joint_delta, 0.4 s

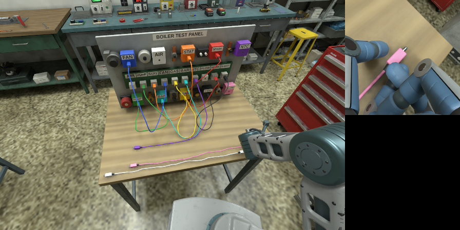R joints 100 -124 34 121 39 7 172, 466 -194 10, 46 -47 -75, -86 -43 -26, 6, tips 0 -39 157, -23 0 98, 0 -14 135, -1 0 151. Torso joints 589. Base. Head 9 50. Camera 17 175 697, 64 10 -76, 15 -99 0

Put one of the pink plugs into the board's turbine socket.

R500500500501498500500494t500522498i500500500m500504505r503500498 B500500500
